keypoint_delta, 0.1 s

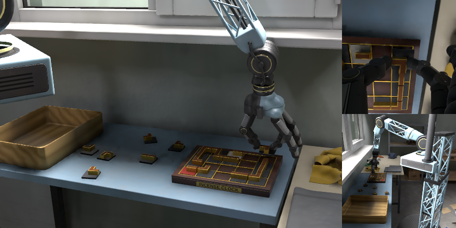R 267 547 1275, 8 98 16, 93 -2 -37, 26, tips 0 -25 176, 30 96 176, 0 24 178, -30 95 177. Camera 624, -1 33 94, 100 3 0

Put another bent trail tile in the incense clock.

R500504501514500492486500504t500509497i500500500m500485495r500500500
